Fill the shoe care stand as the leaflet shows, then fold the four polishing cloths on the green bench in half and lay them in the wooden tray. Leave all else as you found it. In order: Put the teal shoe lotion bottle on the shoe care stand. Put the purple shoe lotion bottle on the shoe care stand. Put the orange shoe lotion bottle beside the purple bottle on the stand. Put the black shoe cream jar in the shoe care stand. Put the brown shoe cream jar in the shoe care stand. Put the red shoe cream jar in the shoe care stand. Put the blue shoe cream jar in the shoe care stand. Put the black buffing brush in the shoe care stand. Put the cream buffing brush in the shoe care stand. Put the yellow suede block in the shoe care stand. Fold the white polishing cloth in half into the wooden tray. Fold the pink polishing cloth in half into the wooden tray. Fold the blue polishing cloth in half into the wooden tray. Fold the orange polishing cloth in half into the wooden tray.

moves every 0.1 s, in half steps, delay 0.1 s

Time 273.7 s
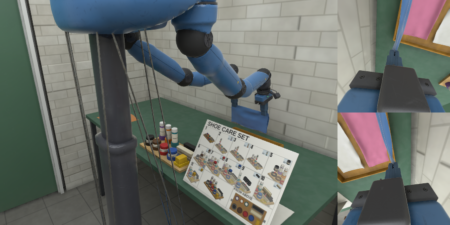C519 R631618575518597514577478560003e568561506 L600618615517597514423522440002e519561569

B500484500
B500490500
hold
hold
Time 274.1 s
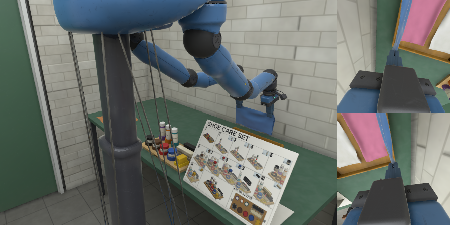C519 R635618570518597514577478560003e571561502 L604618610517597514423522440002e522561566

hold
hold
hold
hold
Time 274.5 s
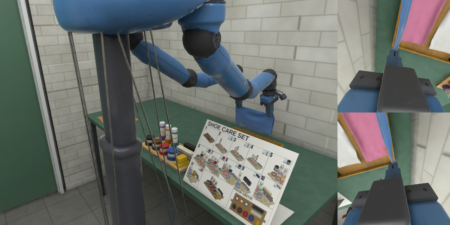C519 R634618571518597513577478560003e571561502 L603618611518597514423522440002e522561566

hold
hold
hold
R500510500 L500510500
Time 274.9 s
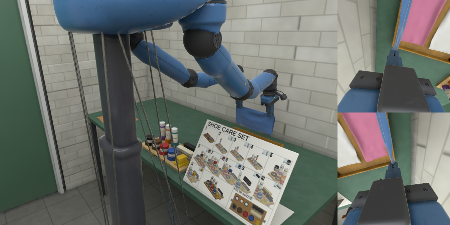C519 R634618570518597513577478560003e571561502 L603618610517597514423522440002e522561566

R503520497501500499500 L504520498501500499500
R507530496 L508528497503502497500
R508536494503502497500 L510534496
R508536494 L510538496
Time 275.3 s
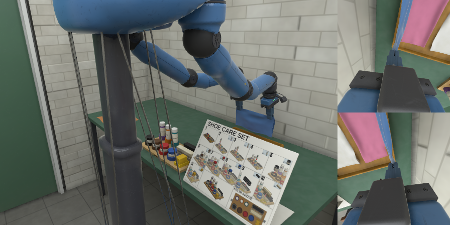C519 R635623570519597514577477559003e571561502 L604623610518597515423524441002e523560565

R506538494 L508536497501502496500
R503536494501500499500 L504536496
R500534492 L500536494
R494530489500502500500 L494530492499500501500
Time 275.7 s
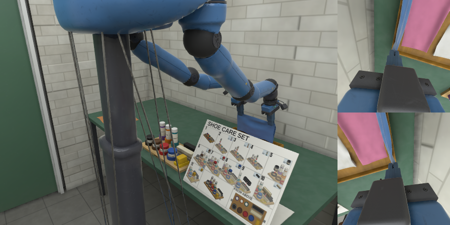C519 R636632569520597515577475559003e572561501 L606632609520597515423525442002e524558566

R490526487499502501500 L490526487497500503500
R483524486496500504500 L486522486499500504500
R481522485496500504500 L481522485499500504500
R483522486496500504500 L480522486496500504500
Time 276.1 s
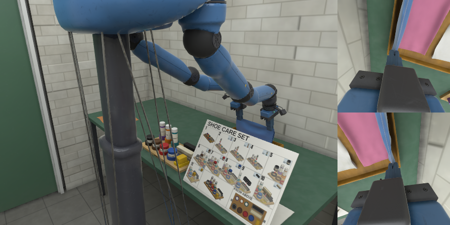C519 R634638566518598513578478559003e571564500 L604638606518597514422522442002e523560565

R481522488 L480522486496500504500
R481522488499500504500 L481522488496500504500
R483524486497500506500 L483524486496500504500
R484522488496500504500 L484524488
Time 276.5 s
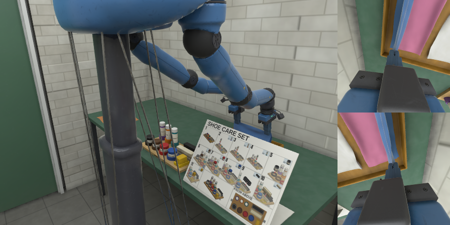C519 R630643563515598511579482559003e569566499 L599643604515598511421518441002e522562564

R483522486496500504500 L484524488499500504500
R483522486 L483522486497500506500
R483522486497500503500 L484520488496500504500
R483520489496500504500 L484520488497500503500
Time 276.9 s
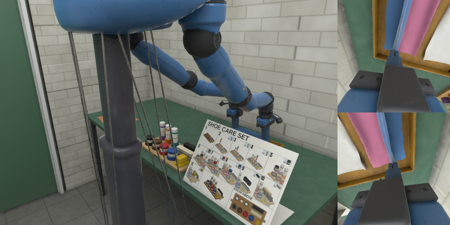C519 R627647560512599509579485559003e568567498 L596648601512599509421515441002e521563563

R484520490497500506500 L486518489497500503500
R486520489499500504500 L484520488496500504500
R486518489497500503500 L484520488496500504500
R486518489496500504500 L486518489499500504500
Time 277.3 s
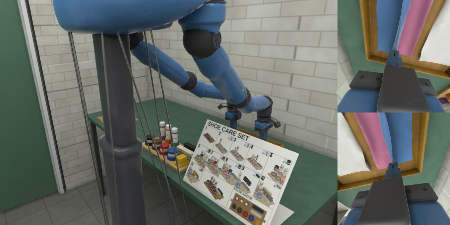C519 R623653558509599506580489560003e567568497 L593653598508599506420510440002e521564563

R486518489 L487518490499500504500
R487516490497500503500 L487518490497500503500
R487516490497500503500 L487516490497500503500
R489514492499500504500 L487514493497500503500
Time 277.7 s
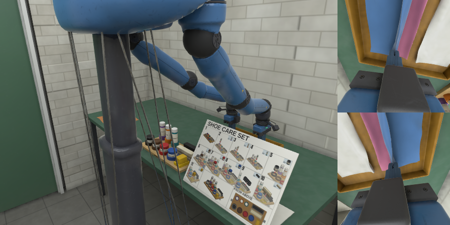C519 R620657556506600504580493560003e567568498 L590657596506600504420507440002e521563563

R489514492499500504500 L490510493497500503500
L493506496
hold
hold
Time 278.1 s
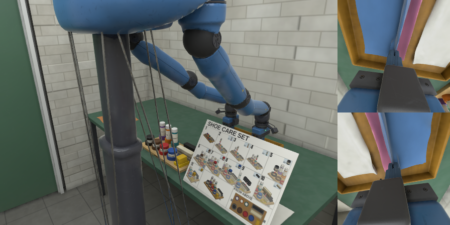C519 R618659554504600503580495560003e567568497 L588659595504600503420505440002e521563563

hold
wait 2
L501500499
hold
hold
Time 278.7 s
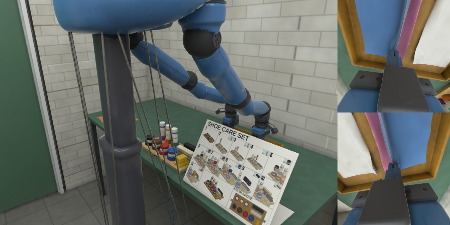C519 R618659554504600503580495560003e567568498 L588659595504600503420505440002e522562563

hold
R496500496497500503500 L496498496499500501500
R491498492496500504500 L490498493496500504500
R489496492494500506500 L489498492496500507500
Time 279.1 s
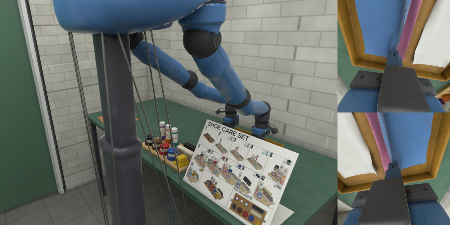C519 R618659554503600502580497560003e568568498 L587659594503600502420504440002e522563563

R489498492493500507500 L489496492495500509500
R490498493496500507500 L490498490495500509500
R491498495497500506500 L491498495e509486505
R494500494 L496498496497500503500e496502499
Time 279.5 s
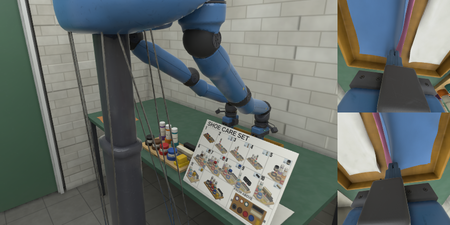C519 R616659552498600499580502560003e569566499 L585659593498600499420498440002e525558564

Le499500501
Le500498500
Le499498499
Le499498499
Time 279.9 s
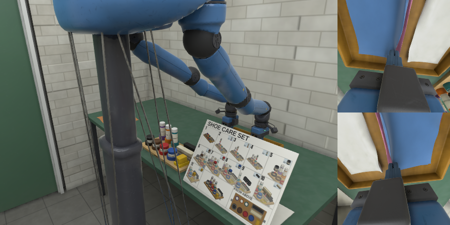C519 R615659552497600498580503560003e568567498 L585659592497600498420497440002e525558564

Le499498499
R500500500500500500518 L500500500500500500518
hold
hold
hold
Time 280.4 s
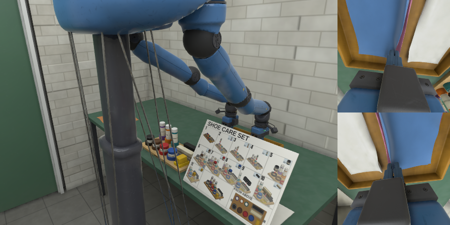C519 R615659552498600498580503560021e568567499 L585659592497600498420497440002e525558565

hold
hold
hold
hold
R494498494497500503503 L494498494497500503500e494510497
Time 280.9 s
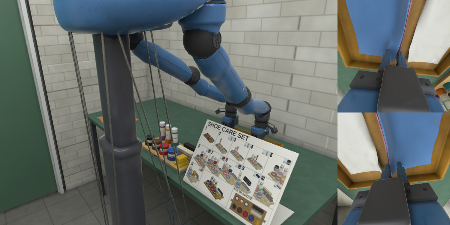C519 R615659552497600498580503560021e568567499 L585659592497600498420497440020e525558565

R489498492496500504504 L489498492496500504504e493512496
R486500489494500506500 L484500490496500507500e499502499
R486500489496500507506 L486500489496500507506e506492503
R487500490496500507500 L487500488494500506500e509486503
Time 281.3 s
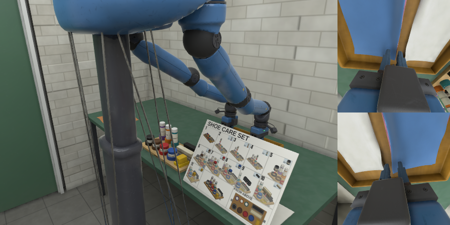C519 R613659550494600495580508560027e568567498 L583659591493600495420492440020e524559564

R489500492494500506500 L489498492496500504500e511484505
R493498496 L493500496e509488505
hold
hold
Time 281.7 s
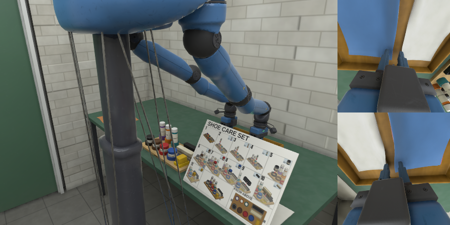C519 R611659549491599492580512559027e569566499 L581659589491599493421488440026e526556565

hold
R499496499 L500494500
R500482500e500486497 L500480500e500484500
R500466497e501464499 L499464499500500500500e499468499
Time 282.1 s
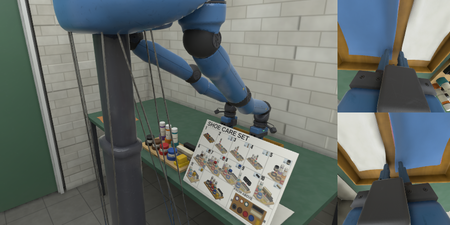C519 R611657549490599492580512559027e568565499 L581657589491599493421488440026e526554565

R500452500e500458497 L496452499e501452501
R497450497e497462494 L496448499e506444503
R499452499e499458499 L499452499e501452501
R500464500e506452506 L499464499e494470497
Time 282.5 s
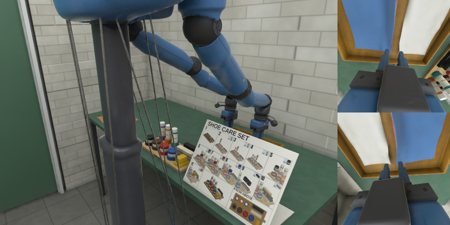C519 R611646548491599492580512559027e568556498 L581646589490599493421488440026e527543565

R501482501e506468506 L499482499e494488497
hold
hold
hold
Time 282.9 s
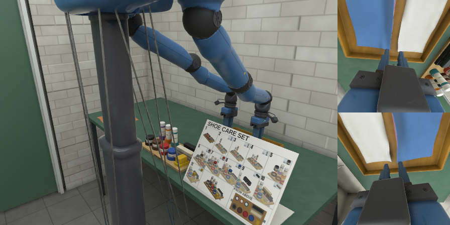C519 R611644549491599492580512559027e569552499 L581644589490599493421488440026e526542565

hold
R499498499
B500501500
B499505500
B498509500
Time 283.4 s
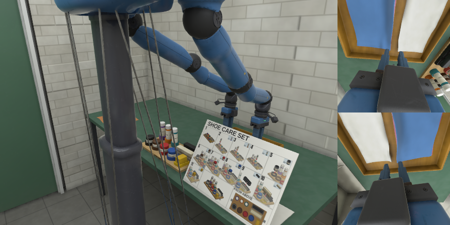C519 R611644549491599492580512559027e568552499 L581644589490599493421488440026e525542566

B498513500
B497517500
B496521500
B496525500
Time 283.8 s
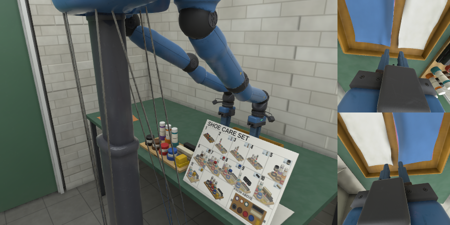C519 R606644553490599492580512559027e562552504 L576644594490599493421488440026e520542570

B495529500
B494533500
B494536500
B494539500
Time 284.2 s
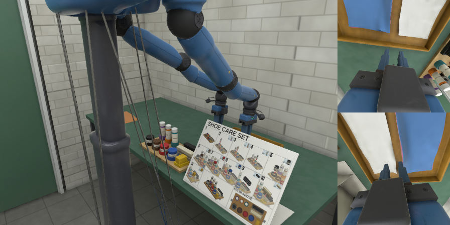C519 R596644562490599492579512559027e552552514 L566644603490599493421488440026e509542580

B492542500
B492546500
B492549500
B491551500
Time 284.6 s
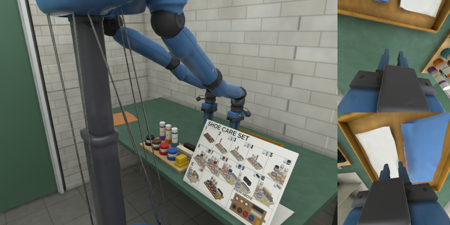C519 R582644575490599492580512559027e537552528 L551644616490599493421488440026e494542594

B490553500
B491555499
B491556499
B490558500
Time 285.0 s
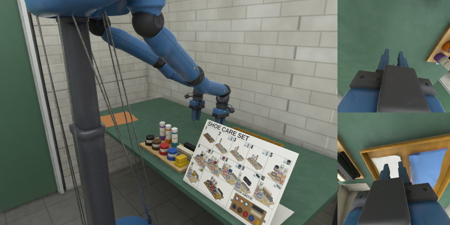C519 R566644590491599492580512559027e523552540 L536644630490599493421488440026e481542606

B489559500
B489561500
B489561500
B490562500
